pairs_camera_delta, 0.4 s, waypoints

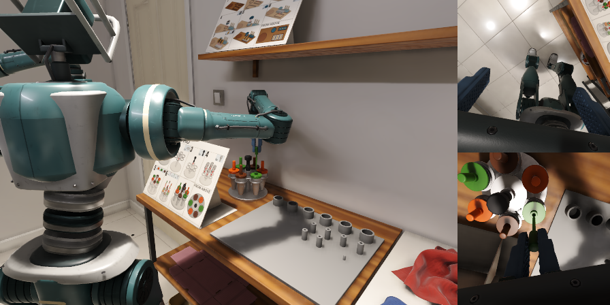R 116 -14 1069, 0 96 28, 96 7 -27, 12. L -527 -133 907, 1 96 28, 100 2 -8, 110. Base. Camera 511, -1 -96 -28

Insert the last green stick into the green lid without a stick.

R: position x=+1 y=+21 z=+6 rotation rx=+0.1 ry=+0.0 rz=+0.0 grip=-12 | L: position x=+0 y=+0 z=+0
